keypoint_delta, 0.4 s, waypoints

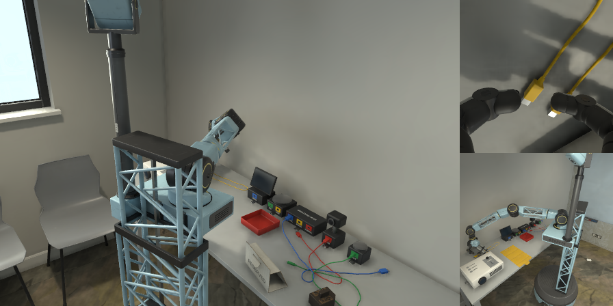R -98 960 2091, -11 99 0, -19 -2 -98, 33, tips 0 -30 158, 30 125 157, 0 27 160, -30 125 156. Base. Camera 1794, 1 38 93, 100 -2 0

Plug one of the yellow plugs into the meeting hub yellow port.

R497532500505500504503500495t500499500i500500500m500501500r500499501 B500500500
